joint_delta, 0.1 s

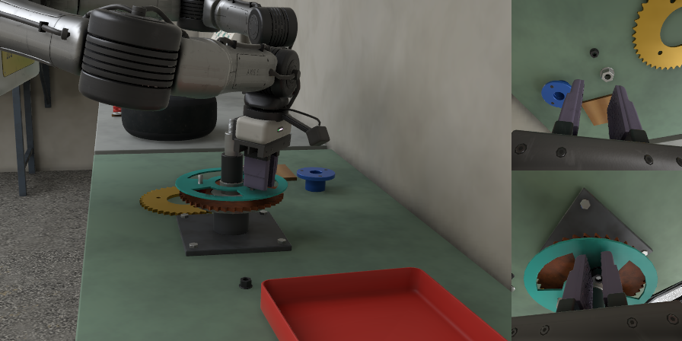R joints 80 43 -92 104 85 -83 -87, 500 -188 113, -6 4 -100, -52 -85 0, 14. L joints 86 22 -91 92 86 -87 -41, 534 46 161, 0 0 -100, -92 38 0, 30. Torso joints 371. Base. Camera 419 -1238 418, 7 96 -27, 100 -6 3

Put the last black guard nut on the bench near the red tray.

R505485497492502485280493 B500500500
